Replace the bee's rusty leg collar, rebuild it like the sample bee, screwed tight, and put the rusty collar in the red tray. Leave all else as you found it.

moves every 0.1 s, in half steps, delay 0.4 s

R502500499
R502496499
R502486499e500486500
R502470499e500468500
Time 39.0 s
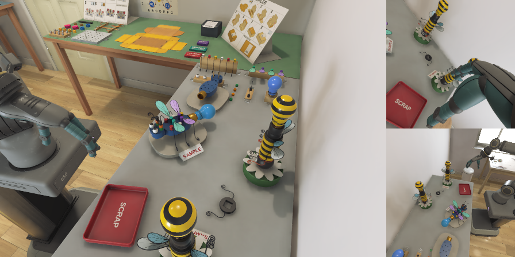C544 R443573315500600500598500482081t513490603i518589604m503590605e361531372

R501452497e500452500
R501438497e500444500
R501432497e500442500
R500434500e500442500
R502436499e500442500
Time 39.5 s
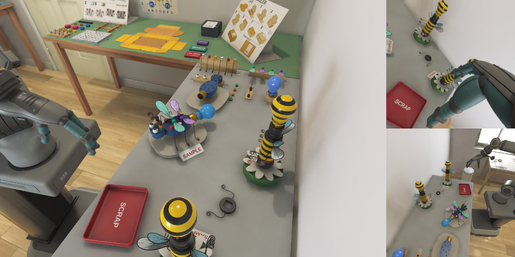C544 R443571315500600500598500482081t513490603i518589604m503590605e361529372

R502440499e500442500
R502444499e500442500
R502446499e500442500
R502444499e500442500
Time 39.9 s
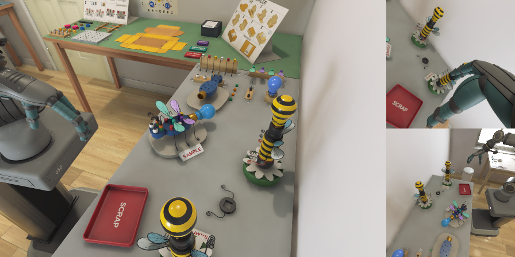C544 R443561315500600500598500482081t513490603i518589604m503590605e361520372

R502442499e500442500
R501444497e500442500
R501454497e500442500
R501470497e500458500
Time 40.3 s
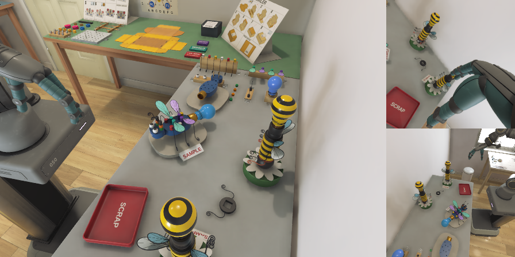C544 R443552315500600500598500482081t513490603i518589604m503590605e361511372

hold
hold
hold
hold
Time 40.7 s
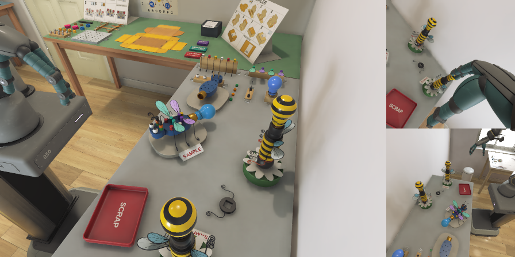C544 R443543315500600500598500482081t513490603i518589604m503590605e361502372

B501505506
B504518521
B507531537
B508537543
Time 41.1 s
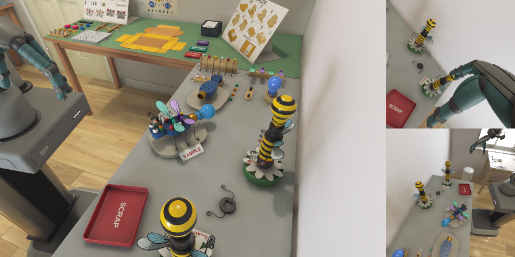C544 R443541315500600500598500482081t513490603i518589604m503590605e361499372

B507531536
B504516520
R498500492 B507503510
B519497513
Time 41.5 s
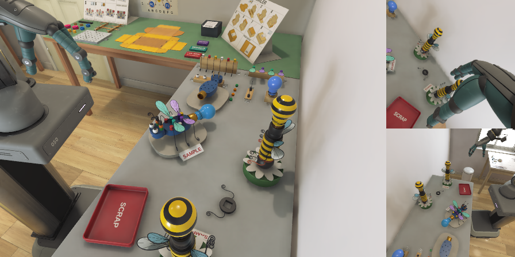C544 R449541329500600500599500489081t513490603i518589604m503590605e363499378

B535496525
B548497535
B556497542
B560497545
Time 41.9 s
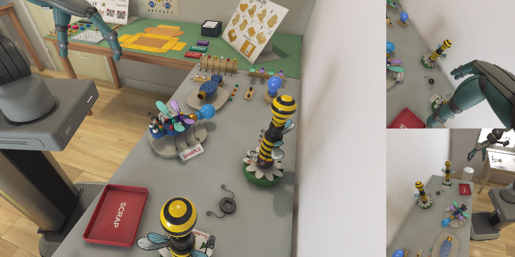C544 R454541341501600500600499495081t513490603i518589604m503590605e367499387

B560497545
B556497541
B547497535
B534498526
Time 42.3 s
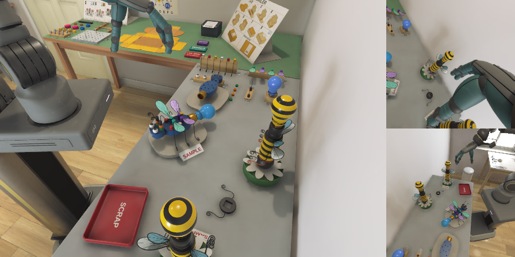C544 R479541349500600500600500505081t513490603i518589604m503590605e384499385

B518499514
hold
hold
hold
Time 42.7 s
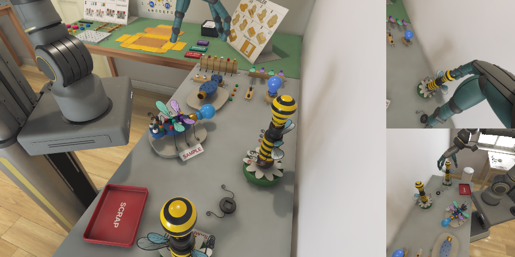C544 R504541360500600500599500516081t513490603i518589604m503590605e406499386

hold
hold
hold
Ri501500500
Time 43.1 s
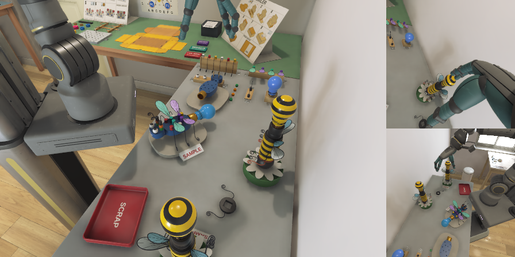C544 R506541362500600500598500518081t513490603i518589604m503590605e410499386

Rm501500500
Ri502500500m502500500
hold
hold
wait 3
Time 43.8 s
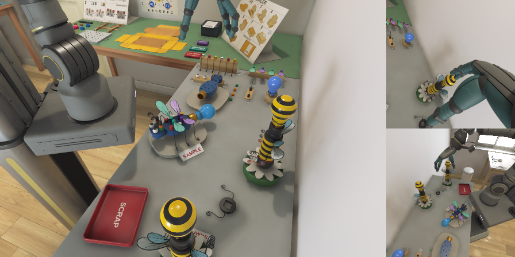C544 R506541362500600500598500518081t513490603i520589604m505590605e410499386

hold
R504500500502504502500
R506498500506508504500
R510498501512516505500
R514496501518522509500
R520496503525532511500
R526494503531540514500e527494477
R530496504537548518500e533494472
R536494502539554520500e539494470
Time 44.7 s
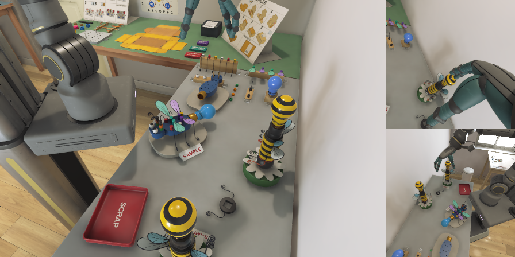C544 R507541362499600503599501514081t513490603i520589604m505590605e411499386

R542496502541562524500e547496472
R546496500543570526500
R552500499545578528500
R556502497546586530500
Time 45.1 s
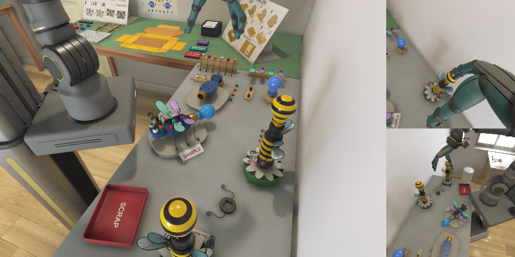C544 R510540363494598519600507495081t513490603i520589604m505590605e415498383

R560506493546592532500
R564510489544598534500
R567514489540602534500
R567520487536604534500
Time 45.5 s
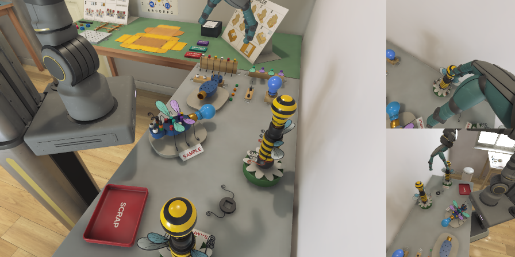C544 R516539364492589544590526464081t513490603i520589604m505590605e422497379

R567526483532608534500
R565530479530610533500
R561534477526610531500
R557536477520610529500
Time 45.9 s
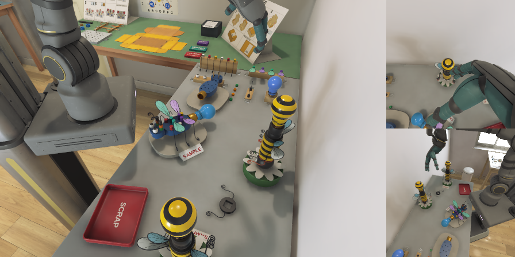C544 R525540364503577564561549438081t513490603i520589604m505590605e433498374

R551538477515608527500
R545538480511604525500
R539540480507598522500
R533538482503592520500
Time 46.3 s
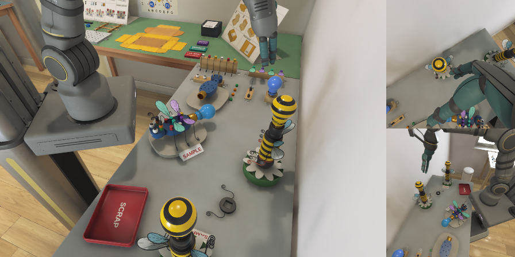C544 R538544361532568566502570428081t513490603i520589604m505590605e444502371

R527536483501586516500
R521532485499578514500
R517528489499570510500e534526502
R514524491496560508500e528524501
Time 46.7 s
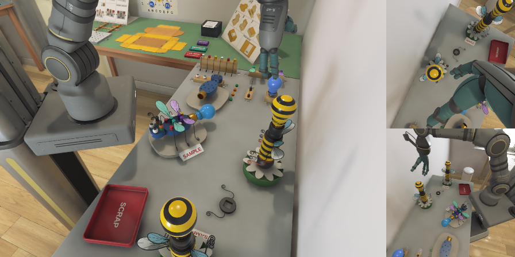C544 R546550357555570546454571447081t513490603i520589604m505590605e455507370

R510520491496550506500
R508514494496538504500
R504510496498526504500
R502506498498516502500
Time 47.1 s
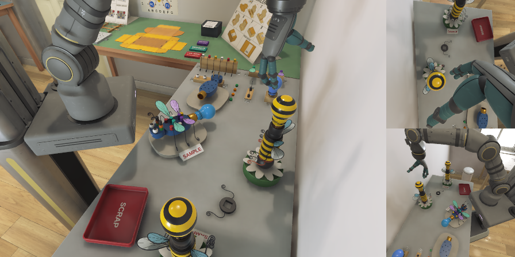C544 R550556354564575519430566473081t513490603i520589604m505590605e462512371

hold
hold
hold
hold
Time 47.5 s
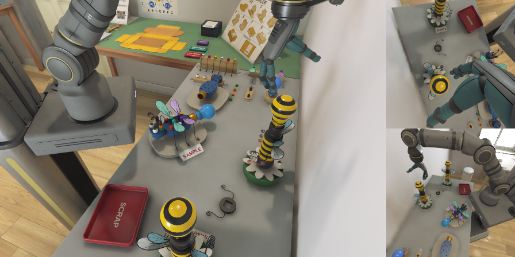C544 R552559352564577502424564490081t513490603i520589604m505590605e465515371

R502510500502500504500t500504501i500492501m500495500
R504526502503500510500
R506552502505500520500t500505501m500495500
R506572504505498526500t500504501i500501500m500499500
R506586504505498528500t500512502i500495501m500495501
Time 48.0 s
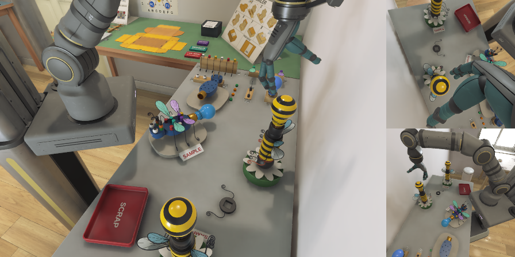C544 R552559352563577499423563492081t513490603i520588604m505589605e466515372

R506586504505498526500t500502500i500499500m500498500
R504574502t500508501i500496501m500495500
R502556500t501523499i499489500m500488499
R500534500t500501500i500499500m500498500
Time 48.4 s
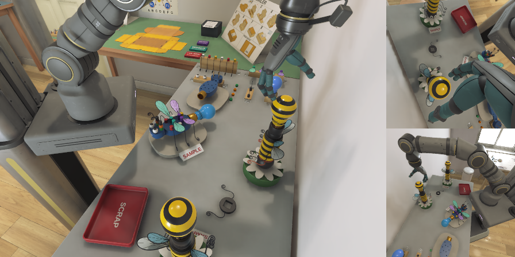C544 R552568352555583501417555493075t513496605i520582605m505584605e471520371

Rt500490498i500505499m500504500
Rt500487498i501508499m500507500
Ri500504499
Rt500497500m500501500
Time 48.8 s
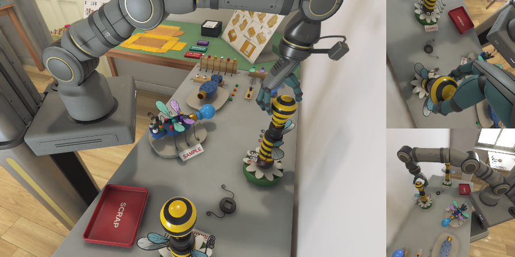C544 R553578353547588503412547494057t513507606i520576606m505577605e477528370

Rt500501500
hold
Rt500503500i500496500m500497500
Rt500507500i500490500m500492500
Rt500512500i500488500m500488500
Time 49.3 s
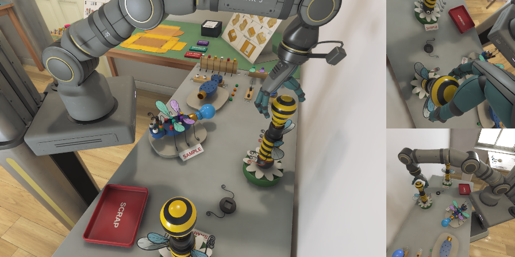C544 R552581353547588503412547494071t513498604i520581605m505581605e477529370

Ri500494500m500490500
Rt500504500i500499500m500495500
Rt500504500i500496500m500499499
Rt500514499i500491500m500494499
Rt501524497i499487499m500490498
Rt501525497i499487499m500489498
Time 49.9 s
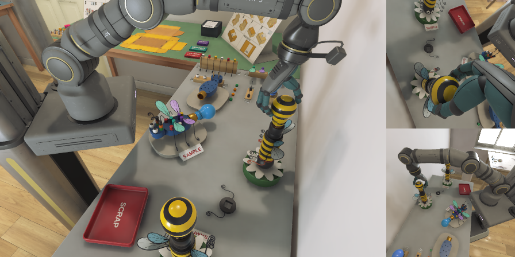C544 R552581353547588503412547494053t513506605i520572605m505571606e477528370

R500498498t502526496i499485499m500487498
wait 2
Ri498485498
R500504498500494500500
R500508498500486500500
R500508498500470500500
R502508496500452500500
R504506494500428502500
R506506492500406502500
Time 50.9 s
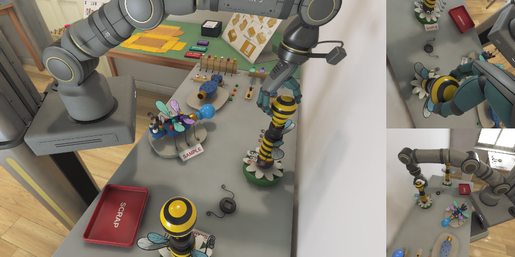C544 R552581353547588503412547494050t513507605i520570605m505570605e477529370

R508506492500384500500
R510506491500366500500
R510504493500354500500e485486481
R512502495500348500500
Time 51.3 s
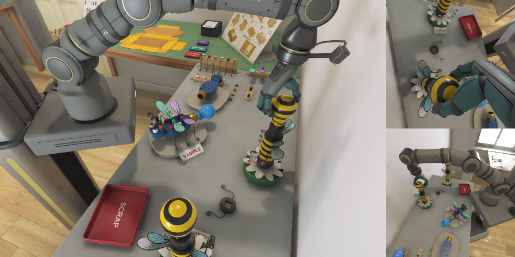C544 R552581353545588514416547474050t514506605i520569605m505569605e476527370

R514502497500348500500
R514500501500348500500
R514500503500348498500
R512500505500346498500t500527496i499487499m500490498
